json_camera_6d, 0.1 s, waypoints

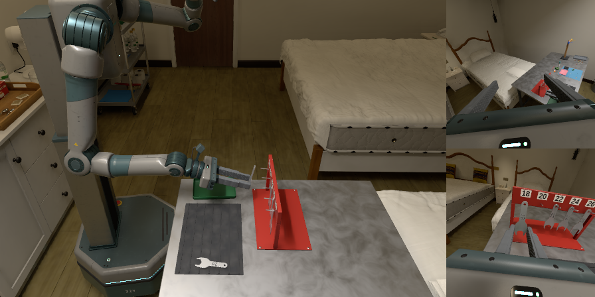R 85 119 1166, 96 25 14, -2 57 -82, 33. L 22 -579 1227, 63 68 -38, -73 36 -58, 128. Camera 833, 0 -82 -57
{"right": {"position": [0.085, 0.119, 1.166], "rotation": [0.284, -0.784, -0.551, -0.022, 0.569, -0.822], "gripper": 0.033}, "left": {"position": [0.022, -0.579, 1.227], "rotation": [0.260, -0.638, -0.725, -0.734, 0.357, -0.577], "gripper": 0.128}}

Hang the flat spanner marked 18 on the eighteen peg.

{"right": {"position": [0.103, 0.120, 1.167], "rotation": [0.293, -0.784, -0.547, -0.011, 0.570, -0.822], "gripper": 0.001}, "left": {"position": [0.022, -0.579, 1.228], "rotation": [0.259, -0.638, -0.725, -0.734, 0.358, -0.577], "gripper": 0.128}}
